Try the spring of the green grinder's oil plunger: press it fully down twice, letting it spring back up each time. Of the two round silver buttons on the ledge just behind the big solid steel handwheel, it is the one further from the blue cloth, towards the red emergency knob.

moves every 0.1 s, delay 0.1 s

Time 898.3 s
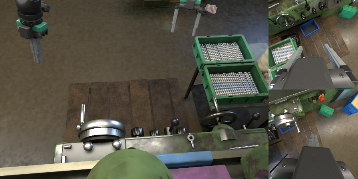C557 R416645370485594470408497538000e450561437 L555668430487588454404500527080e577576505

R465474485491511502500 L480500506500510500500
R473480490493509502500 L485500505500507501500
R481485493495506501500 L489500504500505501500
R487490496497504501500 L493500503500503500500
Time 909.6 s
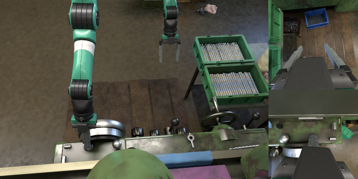C557 R461704314499590457400500503000e462619394 L553730442505588452401500490080e545639520

hold
hold
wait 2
R500497500
R500492500
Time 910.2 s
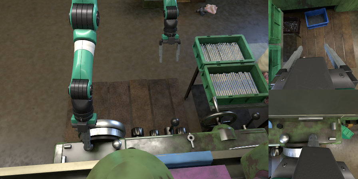C557 R461703314499590457400500503000e462620395 L553730442505588452401500490080e545639520

R500490500
R500491500499500500540
R500493500500500500540
R500497501500500500540
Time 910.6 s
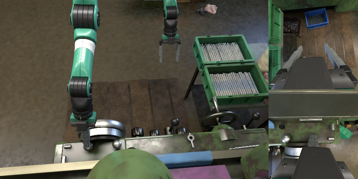C557 R461700314499590456400500503012e463622398 L553730442505588452401500490080e545639520

R500498500500500500540
R500500500500500500540
R500500500500500500539
hold
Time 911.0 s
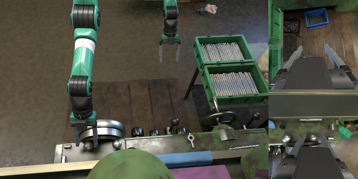C557 R461699314499590456400500503069e463622398 L553730442505588452401500490080e545639520

hold
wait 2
R500499500 L500498500
R500493500e500493500 L500493500e500493500
R500486500e500485500 L500486500e500485499
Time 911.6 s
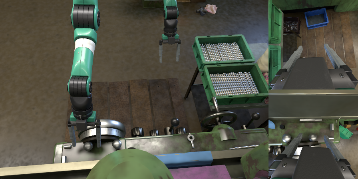C557 R461699314499590456400500503080e463622398 L553730442505588452401500490080e545639521

R500477500e500478501 L500478500e500478500
R500471500e500478503 L500471500e500475503
R500470500e500478503 L500470500e500474504
R500472500e500477502 L500472500e500475502
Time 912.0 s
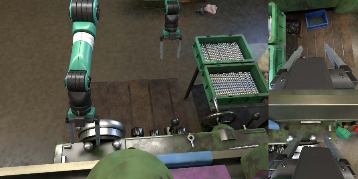C557 R461690314499590456400500503080e463616398 L553722442505588452401500490080e545633521

R500475500e500476501 L500475499e500475500
R500476500e500475500 L500476500e500475499
R500477500e500475500 L500477500e500475499
R500477500e500475500 L500476500e500475499
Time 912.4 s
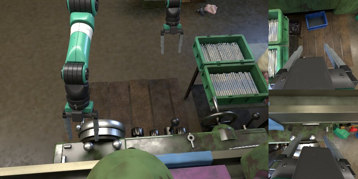C557 R461680314499590456400500503080e463606399 L553711442505588452401500490080e545622521

R500476500e500475500 L500476500e500475500
R500476500e500475500 L500476500e500475500
R500478500e500475499 L500478500e500476498
R500483500e500474497 L500483500e500477496
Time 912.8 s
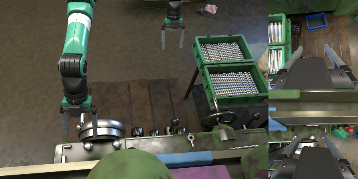C557 R461672314499590456400500503080e463597398 L553703442505588452401500490080e545613521

Re500483498
L500497500
hold
hold
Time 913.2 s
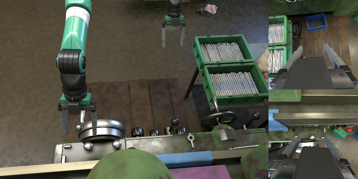C557 R461670314499590456400500503080e463592398 L553701442505588452401500490080e545609520

hold
R500499500
hold
hold
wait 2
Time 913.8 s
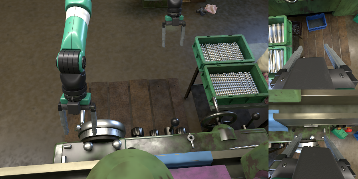C557 R461669314499590456400500503080e463593398 L553701442505588452401500490080e545609520

hold
hold
hold
hold
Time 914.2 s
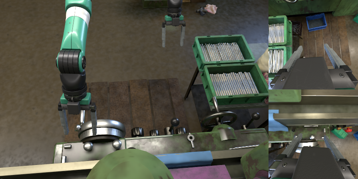C557 R461669314499590456400500503080e463593398 L553701442505588452401500490080e545609520

hold
hold
hold
hold
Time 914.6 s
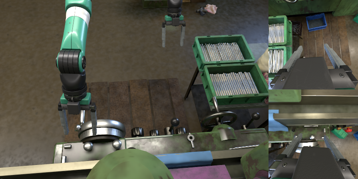C557 R461669314499590456400500503080e463593398 L553701442505588452401500490080e545609520

done
